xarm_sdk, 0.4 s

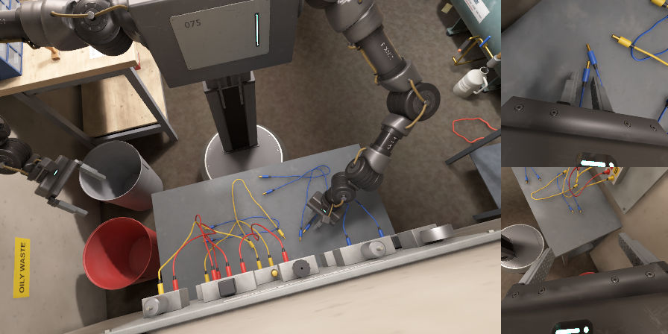R 342 -461 290, 45 59 -67, 89 -29 34, 110. L 537 170 32, 31 -43 -85, -81 -59 0, 24. Base. Camera 649 -33 1078, -33 4 -94, 22 97 -4
right.set_servo_cartesian([342.4, -461.3, 290.2, 153.0, -40.8, 90.4])
right.set_gripper_position(850)
left.set_servo_cartesian([537.1, 170.4, 32.3, 179.8, -32.0, -53.9])
left.set_gripper_position(184)
base.move(0.0, 0.0, 0.0)

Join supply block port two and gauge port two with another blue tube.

right.set_servo_cartesian([342.9, -461.6, 289.9, 153.0, -40.9, 90.4])
left.set_servo_cartesian([542.9, 162.9, 16.9, 179.9, -31.9, -53.9])
base.move(-0.1, 0.0, 0.0)
